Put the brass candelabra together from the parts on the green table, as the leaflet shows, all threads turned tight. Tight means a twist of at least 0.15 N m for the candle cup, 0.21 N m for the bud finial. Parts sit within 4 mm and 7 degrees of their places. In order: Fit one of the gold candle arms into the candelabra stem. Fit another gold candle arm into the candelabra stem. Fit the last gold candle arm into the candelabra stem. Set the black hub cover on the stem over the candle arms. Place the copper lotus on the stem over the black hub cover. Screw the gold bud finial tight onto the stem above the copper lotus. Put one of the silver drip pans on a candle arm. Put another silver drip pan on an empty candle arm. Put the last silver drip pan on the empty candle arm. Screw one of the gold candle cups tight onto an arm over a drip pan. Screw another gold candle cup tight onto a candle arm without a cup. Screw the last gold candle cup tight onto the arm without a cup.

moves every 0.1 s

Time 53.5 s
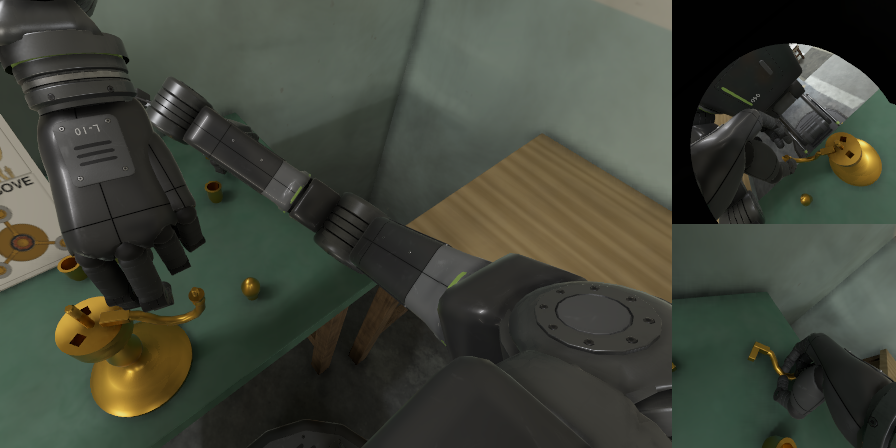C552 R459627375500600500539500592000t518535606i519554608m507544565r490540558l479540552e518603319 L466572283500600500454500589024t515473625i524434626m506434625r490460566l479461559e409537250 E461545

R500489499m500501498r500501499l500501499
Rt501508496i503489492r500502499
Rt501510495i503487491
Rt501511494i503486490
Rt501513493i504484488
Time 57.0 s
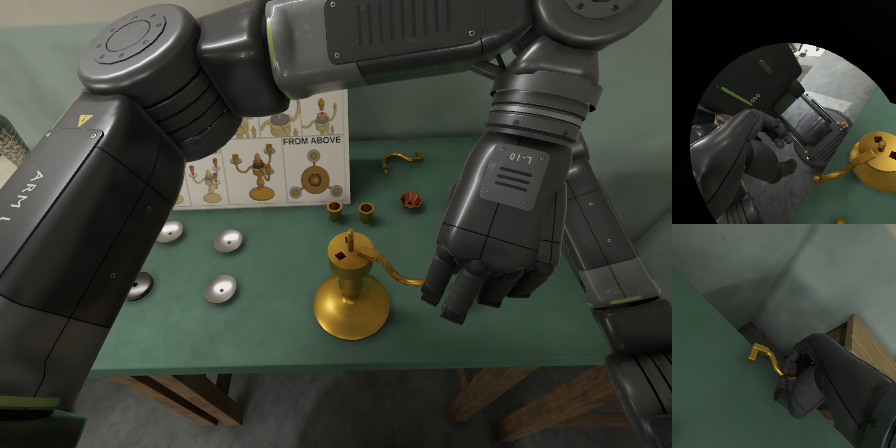C549 R600626343500600500598500518000t518535606i519553608m507545562r490542556l478541551e586603264 L527573287500600500548500588024t515473625i524434626m506434625r490460566l479461559e468538316 E518540

hold
hold
hold
hold
hold
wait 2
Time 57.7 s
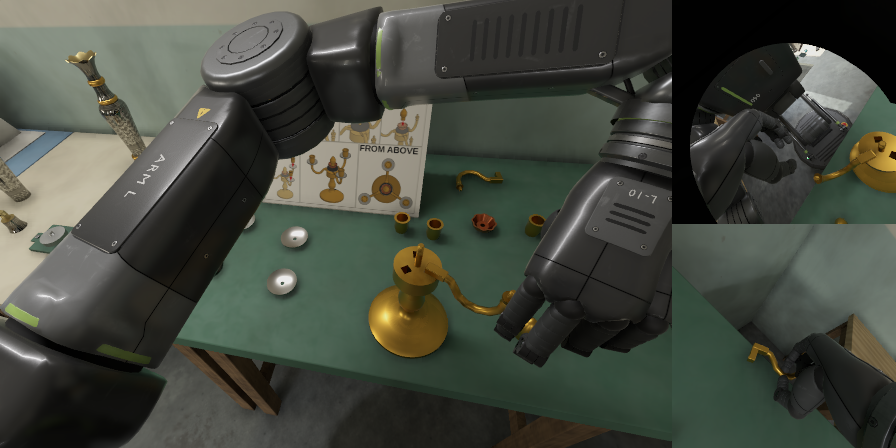C548 R617626326500600500600500502000t518535606i519553608m507545562r490542556l478541551e591604250 L536574282500600500561500579024t515473625i524434626m506434625r490460566l479461559e482539320 E527540

E495500
E475498
E448495
E430493
E432494
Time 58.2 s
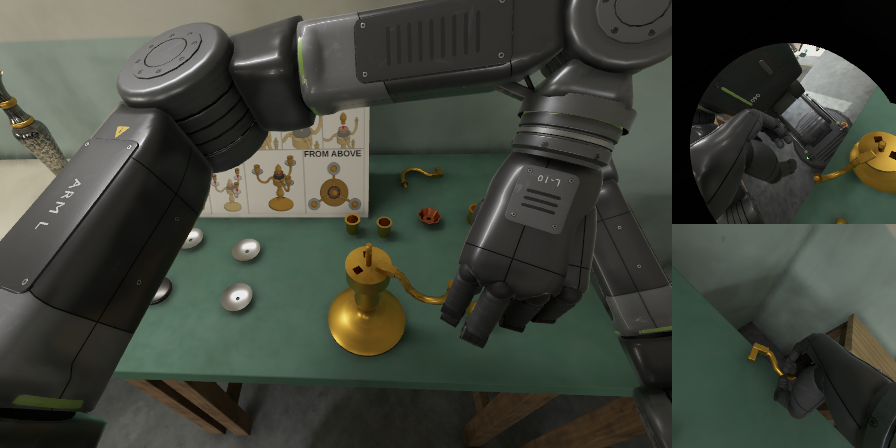C548 R595626347500600500597500522000t518535606i519553608m507545562r490542556l478541551e585604268 L524574287500600500544500590024t515473625i524434626m506434625r490460566l479461559e465539314 E515539

hold
hold
hold
hold
hold
Rt502513494
